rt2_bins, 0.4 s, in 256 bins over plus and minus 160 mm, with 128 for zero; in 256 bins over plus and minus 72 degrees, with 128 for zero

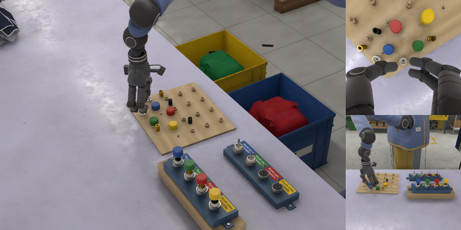R 487 -883 952, 0 2 -100, 99 16 0, 25, tips 0 -24 159, 15 23 160, -15 23 161. Base. Camera 1848 -162 2124, -71 -32 -62, -38 92 -4

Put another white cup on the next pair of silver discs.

0 127 125 112 128 128 128 214 128 128 128 128 128 128 128 128 128 128 128 128
